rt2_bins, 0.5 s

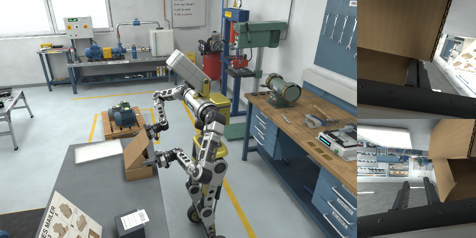R 440 -178 135, 98 7 -19, -13 95 -29, 30. L 438 95 108, 100 -4 -8, 4 100 0, 2. Base. Camera 588 1305 1007, -26 -85 -46, -95 31 -3

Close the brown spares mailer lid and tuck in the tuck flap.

0 173 121 144 70 161 158 133 128 128 128 128 128 128 254 128 128 128
